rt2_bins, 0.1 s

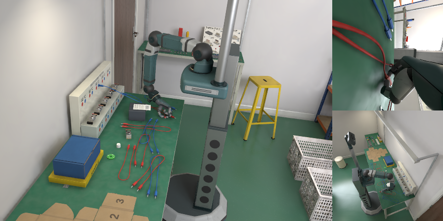R 253 -67 801, -21 65 -73, -96 -29 1, 1, tips 17 36 105, 19 58 107, 7 45 63. Base. Camera -49 1718 1824, 15 -87 -47, -97 -21 8

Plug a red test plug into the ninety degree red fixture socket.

0 128 128 129 134 130 130 255 128 128 128 128 128 128 128 128 128 128 128 128
